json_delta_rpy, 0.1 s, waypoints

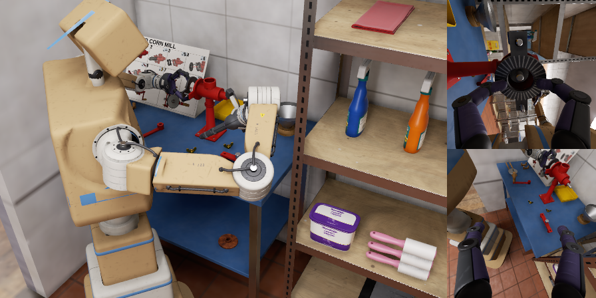R 355 -29 336, -18 76 -63, 96 28 7, 126, tips 0 -74 146, 0 74 147. L 406 502 201, 64 -76 10, -7 8 99, 46, tips 0 32 130, 0 -31 130. Base. Camera -43 -1180 1104, 27 78 -57, 94 -34 -2

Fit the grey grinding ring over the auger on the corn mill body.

{"right": {"position": {"x": 0.1, "y": 0.3, "z": -0.1}, "rotation": {"roll": 0.1, "pitch": 0.0, "yaw": 0.0}}, "left": {"position": {"x": 4.0, "y": -4.9, "z": 0.5}, "rotation": {"roll": 0.1, "pitch": 0.1, "yaw": 0.1}, "thumb": {"thumb_x": 0.0, "thumb_y": 0.1, "thumb_z": 0.3}, "index": {"index_x": 0.0, "index_y": 0.9, "index_z": 0.1}}}
